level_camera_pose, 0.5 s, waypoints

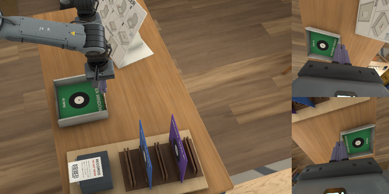R -150 961 754, 1 100 0, -99 1 -16, 2. L -211 962 995, 1 100 0, 94 -1 33, 2. Base. Camera 1181, 0 80 60, 100 -1 0
R462740439501600500401501484002 L447740499501600500594499533002 B500500500

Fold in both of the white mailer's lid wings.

R456741438510599502403509521000 L441741496510600502575491565000
